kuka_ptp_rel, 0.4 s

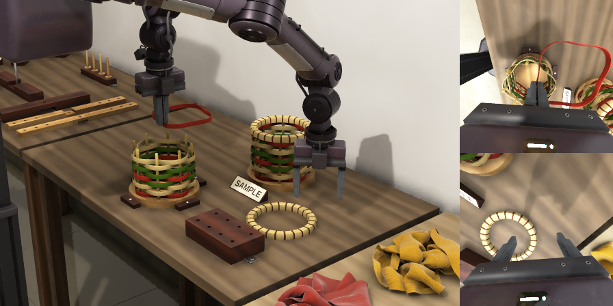R joints 73 38 -114 57 -54 6 70, 540 -340 70, 0 0 -100, 71 -71 0, 84. L joints 82 17 -109 105 -71 -13 79, 366 26 178, 1 0 -100, 99 -13 1, 2. Torso joints 900. Base. Camera -565 -1444 821, 56 73 -39, 79 -61 -1

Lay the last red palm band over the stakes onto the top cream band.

R: PTP_REL {A1 0.00, A2 -0.13, A3 0.00, A4 -0.08, A5 -0.06, A6 -0.02, A7 0.06}
L: PTP_REL {A1 -0.42, A2 -11.11, A3 -2.67, A4 4.09, A5 0.08, A6 -2.54, A7 23.02}
L: GRIP(0.0)
